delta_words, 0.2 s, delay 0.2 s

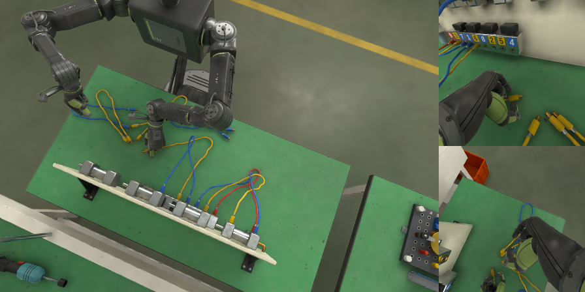R -512 1028 368, 35 79 -51, -75 56 35, 14, tips 17 26 106, 17 67 108, 7 43 74, -10 40 66, -22 39 59. L -325 1240 290, -47 87 -16, -32 0 95, 14, tips 17 -27 106, 17 -68 108, 6 -44 74, -10 -40 66, -21 -39 59. Base. Camera 2110, 0 97 24, 100 0 0

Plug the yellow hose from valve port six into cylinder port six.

R tipaway 0i500500500m500500500r500500500l501500499 L right 4 down 12 near 4 tipaway 1 cw 6 tipright 5 open 1t500500500i500500500m500500500r500500500l500500500 B500500500
